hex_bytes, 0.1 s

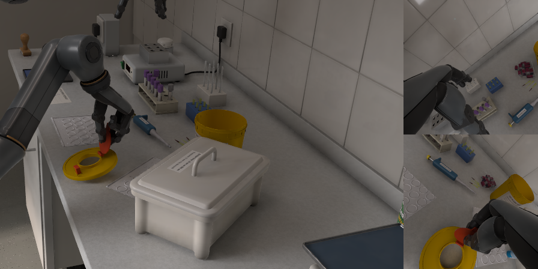R -175 573 1173, -18 98 -11, 86 21 47, 0, tips 16 39 123, 24 52 125, 6 53 124, -13 41 59. L -133 350 1464, 0 100 0, -92 0 -39, 96, tips 17 13 122, 29 -106 123, 6 -107 125, -18 -107 121. Camera 652, 3 42 91, 100 -8 0

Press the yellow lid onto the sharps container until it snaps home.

8027F97A6800800800FFF800800800800800800800800800800800800800800800800800800000800800800800800800800800800800800800
